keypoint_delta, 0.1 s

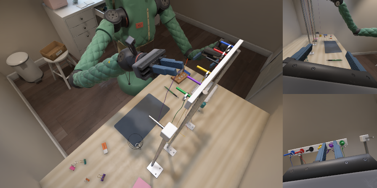R 93 275 267, 66 -43 -62, -68 0 -73, 23. L 383 611 647, -77 7 -63, -61 21 76, 110. Camera 1590, 0 83 55, 100 0 0

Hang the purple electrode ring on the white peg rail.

R503501498484500482515500516 L500500500499500499499500499
